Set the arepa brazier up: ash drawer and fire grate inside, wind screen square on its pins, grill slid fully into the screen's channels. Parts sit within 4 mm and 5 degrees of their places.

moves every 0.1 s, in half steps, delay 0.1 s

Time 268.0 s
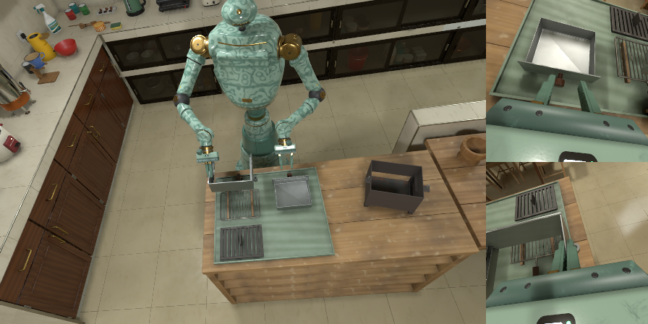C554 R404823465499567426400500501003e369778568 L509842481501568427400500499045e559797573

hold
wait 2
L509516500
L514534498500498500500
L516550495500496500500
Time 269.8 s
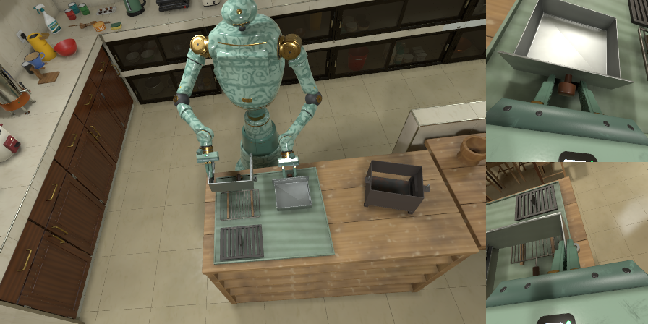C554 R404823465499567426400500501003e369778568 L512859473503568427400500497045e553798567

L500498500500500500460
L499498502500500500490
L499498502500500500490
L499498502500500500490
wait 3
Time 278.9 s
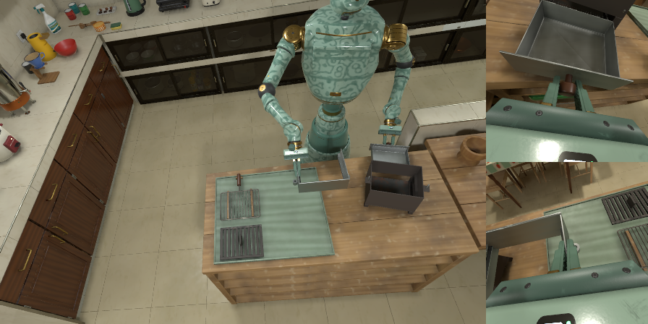C554 R517803444501567426400501500003e490764552 L653858511482554418402500521027e687790614

hold
hold
hold
L499496511494498504500
L498494517491494504500
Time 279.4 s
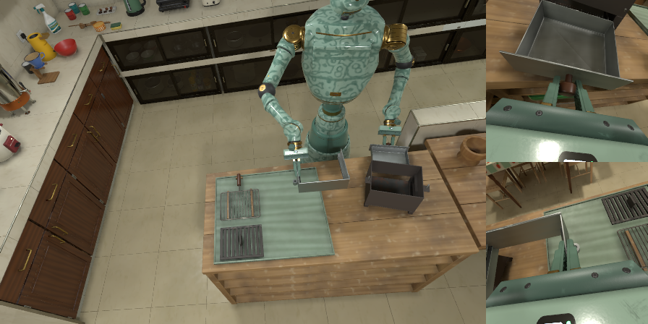C554 R516803444501567426400501500003e490764552 L653859511482554418402500521027e686791613

L496496503
L492496480
L492498467497500501500
L492498467
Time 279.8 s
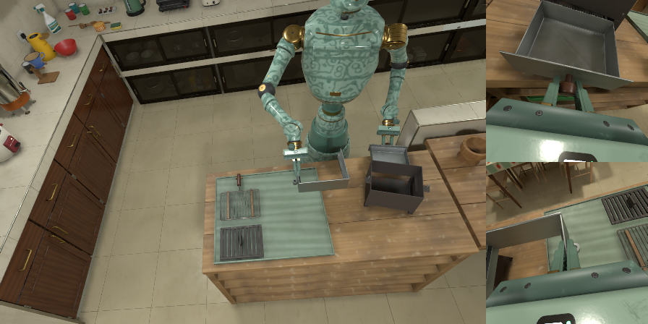C554 R516803444501567426400501500003e490764552 L651858510484552416402499519027e681792616

L494496481
L496496494
L496496498500500500500
L493498501503500499500
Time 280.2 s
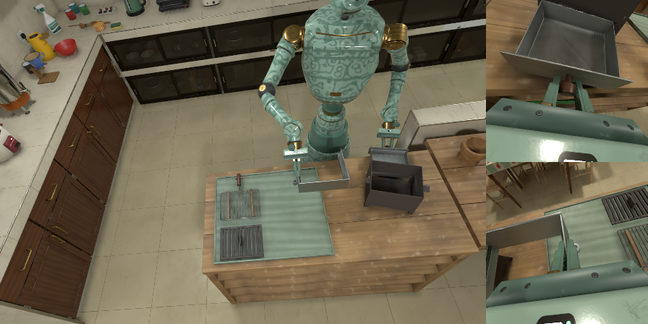C554 R516803444501567426400501500003e490764552 L650859506484552416402499519027e682794612

L492498503504500500500
L492496503504500500500
L492492494
L495488484503502499500
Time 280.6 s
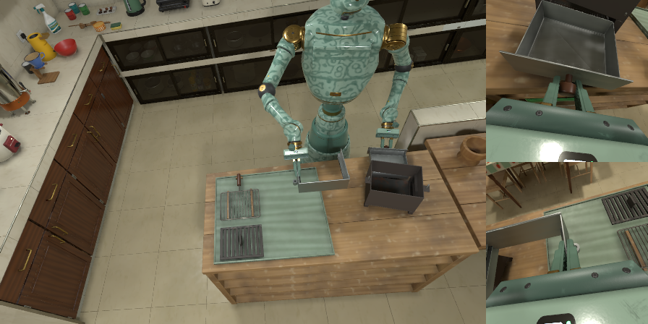C554 R517803444501567426400501500003e490764552 L649859506484555418402499518027e685793609

L501486476503506499500
L506484474503508499500
L505488482
L503494495500502500500
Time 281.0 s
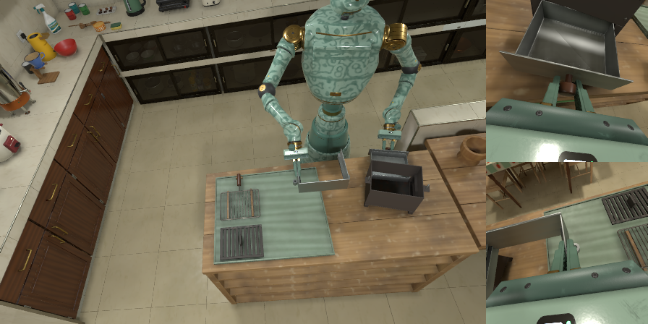C554 R517803444501567426400501500003e490764552 L649856501482558421402499522027e691792602

hold
L499496502
hold
hold
hold
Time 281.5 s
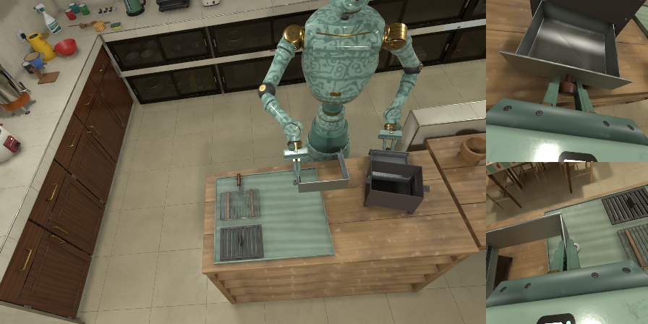C554 R517803444501567426400501500003e490764552 L649856501481558421403499522027e693791600

L497496501
hold
hold
hold
L501490480503504499500
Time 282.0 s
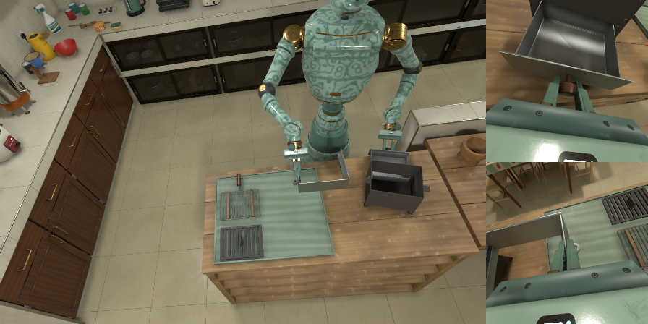C554 R517803444501567426400501500003e490764552 L649856501482558421402499522027e693791600

L499484457505506498500
L497484438506506496500
L493486429505506498500
L487488424503504499500e498500419
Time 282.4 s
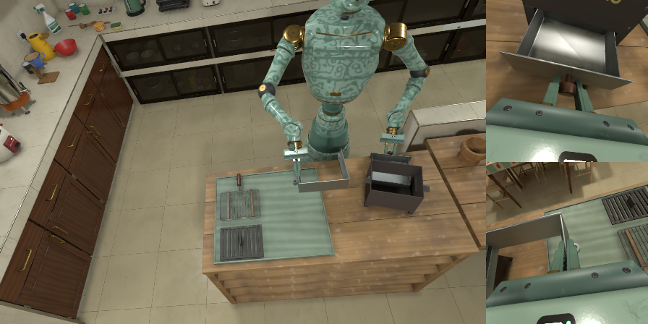C554 R517803444501567426400501500003e490764552 L648854491480563425403500525027e698789588

L481492421e480510429
L480496425e470514436
L481496430e471510441
L486496444e474508453
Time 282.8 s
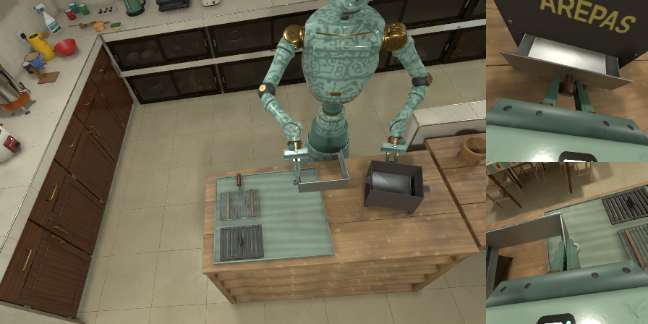C554 R516803444501567426400501500003e490764552 L644853474479564426404500527027e695790571

L489496459e479506467
L492498471e482504478
L496498482e488504485
L497496492e495502493
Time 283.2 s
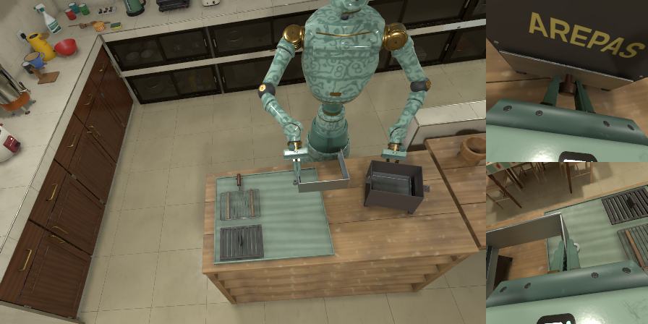C554 R516803444501567426400501500003e490764552 L642853465479564426404500527027e691791563

Le496502498
L500496500
hold
L500498500500500500518
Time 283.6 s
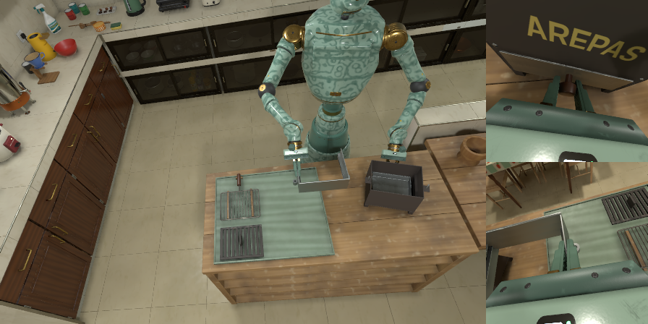C554 R517803444501567426400501500003e490764552 L641853465479564426404500526027e690791562

hold
hold
hold
L500498500
L502488510
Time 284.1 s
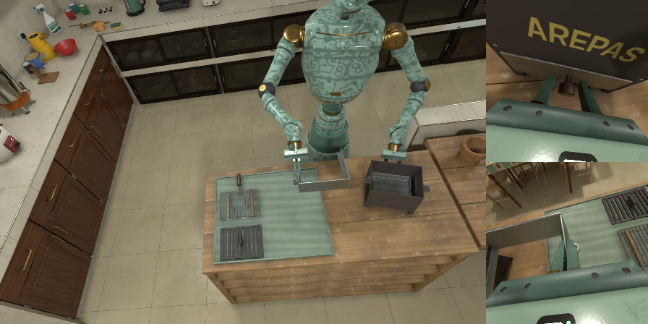C554 R517803444501567426400501500003e490764552 L642853465479564426404499526045e690791562

L505472521
L511454537
L517438547500498500495
L537434541500492500500e551470537
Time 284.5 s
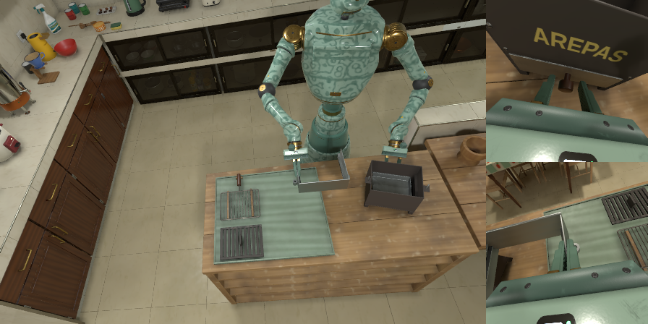C554 R516803444501567426400501500003e490764552 L643847469479564426404500526045e695789565

L561436531500486500500e551464537
L578440523502482501500e551456532
L589438520500478500500
L592440517501476498500
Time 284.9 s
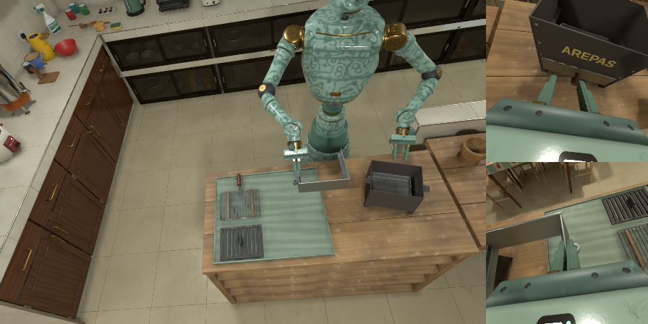C554 R516803444501567426400501500003e490764552 L654833476486564424402499518040e706781572

L592442517501476498500
L590442516500476500500e544436524
L592440517500476500500e540432527
L592440517501476498500e534434526
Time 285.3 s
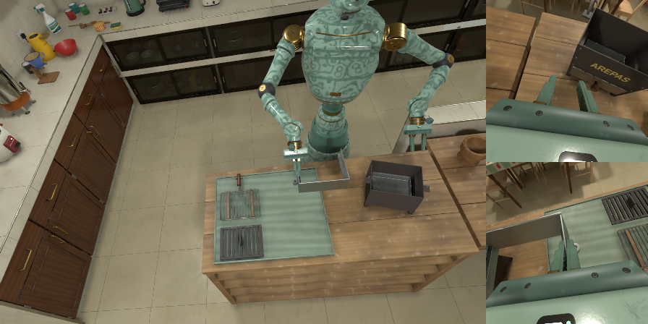C554 R517803444501567426400501500003e490764552 L673821479499564423400499501040e716767577

L592442517501476498500e527442531
L584448515500478500500e518458536
L573454514501482498500e509474536
L556464513501486498500
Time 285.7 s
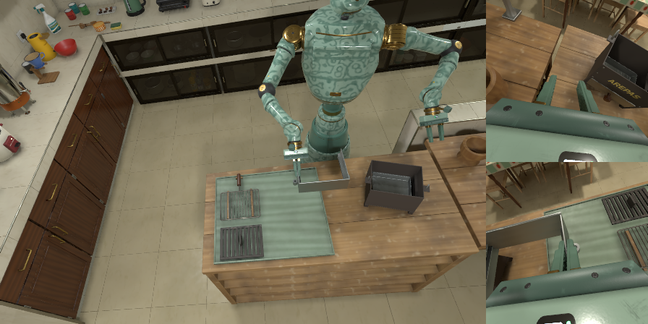C554 R517803444501567426400501500003e490764552 L692809482511564424401499485040e722755584

L537476507500488500500
L521488504
hold
hold
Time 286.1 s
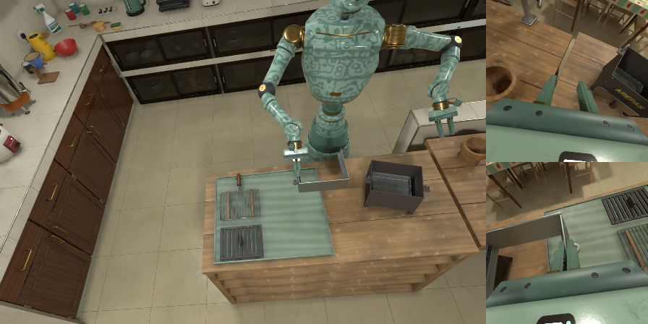C554 R516803444501567426400501500003e490764552 L700803484517565426403499477040e723753588

hold
B501498498
B504492494
B509483487
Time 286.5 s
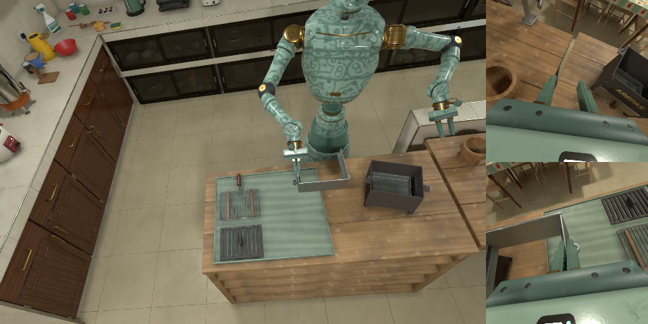C554 R516803444500567426400501500003e489764552 L700803483517565426403499477040e722753588

B514474480
B518465473
R493500501 B521459468
B523453463
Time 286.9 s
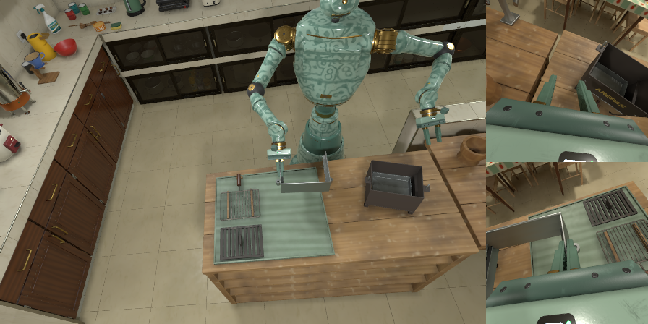C554 R492803446495567426400501507003e475764555 L678803473512565425401499484040e710753578

B525449460
B527446458
B528444457
B528444457
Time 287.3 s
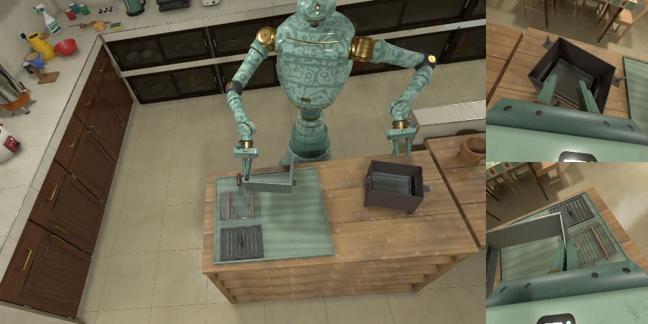C554 R449803454487567427402501519003e447764563 L637803458503565424400500496040e682753559

B527445458
B525448460
B522454464
B520460469
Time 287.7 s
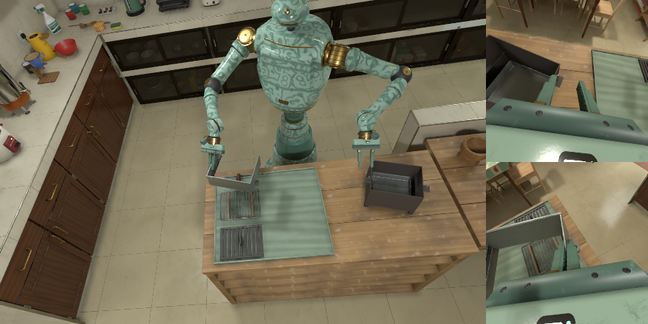C554 R406803467478567429405501531003e417764576 L593803447494565424400500508040e650753542

B517467475
B513475481
B509484487
B504493494
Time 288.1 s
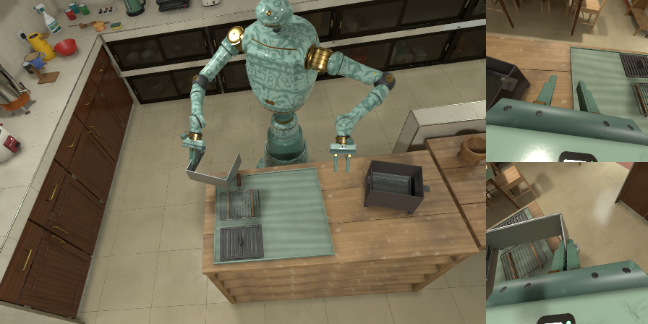C554 R382803476473567431407501537003e399764586 L568803444488565425401500515040e629753533

B502498498
B504498497
B507495493
B511492490
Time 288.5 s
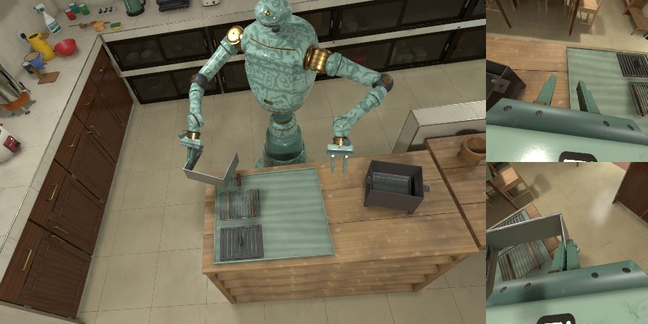C554 R380803477472567431408501539003e397764587 L565803443487565425401499516040e626753531

B514490488
B517488485
B519486482
B522484480
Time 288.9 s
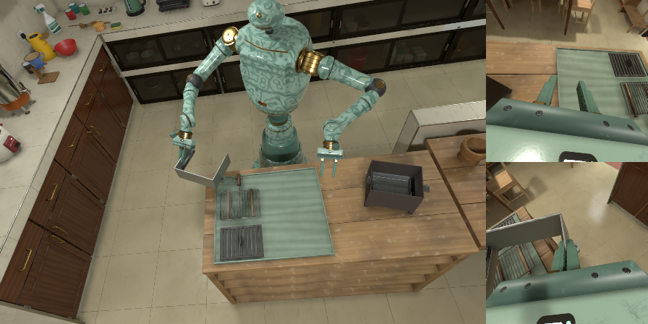C554 R367803480469567433409501542003e390764589 L551803438484565425402500520040e617753525

B525483478
B526481476
B528480474
B529479473
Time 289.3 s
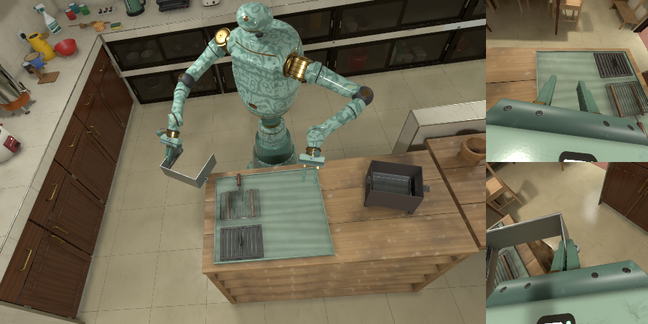C554 R347803486465567435412501548003e378764593 L527803432479565427404500527040e600753514

L501498503498500499500 B530478473
B531477472
B532477472
B532477471
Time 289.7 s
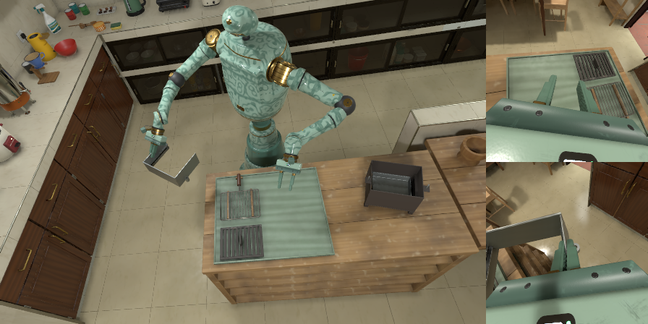C554 R323803495459567438417501555003e362764599 L498803426473564428406500535040e578754502

B532477471
B531478472
B530478473
B528479474
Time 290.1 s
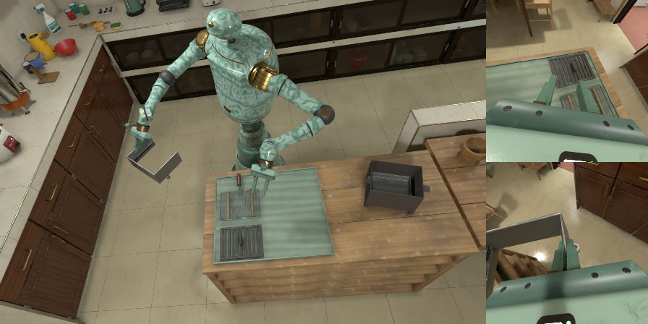C554 R299803506454567442422501562003e347764606 L467803422467564431410500543040e553754491

B527481475
B525482477
B523483479
B521485481
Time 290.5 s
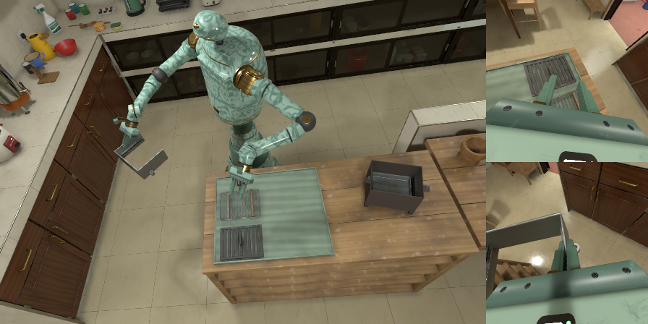C554 R279803517450567445427501568003e335764613 L442803421462564433413500549040e531754484

B519487483
B515489486
B512491489
B509494492
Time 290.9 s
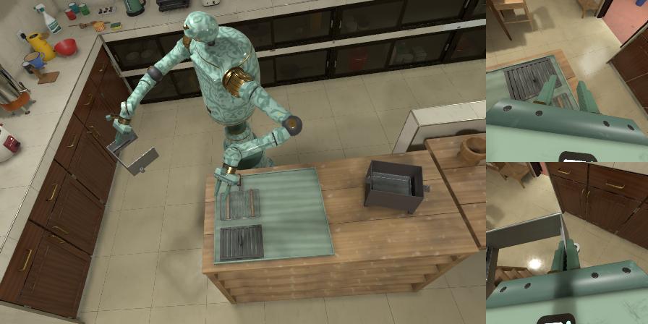C554 R267803525448567448430501571003e326764619 L424803422459564435415500553040e516754479

B506496495
B503498497
hold
hold
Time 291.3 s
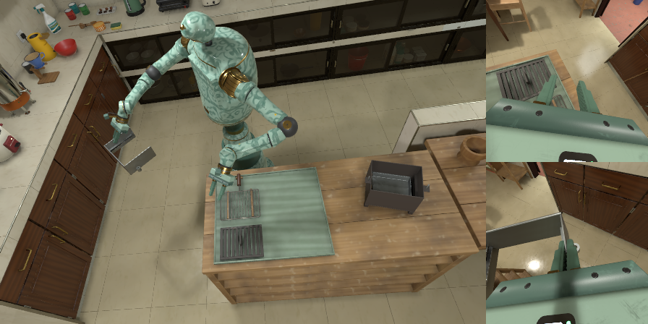C554 R264803527447567448431501572003e323764621 L420803422458564436416500555040e511754478

hold
hold
hold
L513514484503492499500
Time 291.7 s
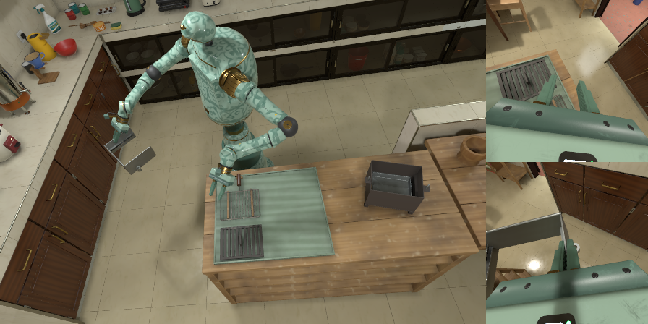C554 R264803527447567448431501572003e323764621 L420803422458564436416500555040e511754478

L524532465508484497500
L535548448513476496500
L543558437516470495500
L547562434518468496500
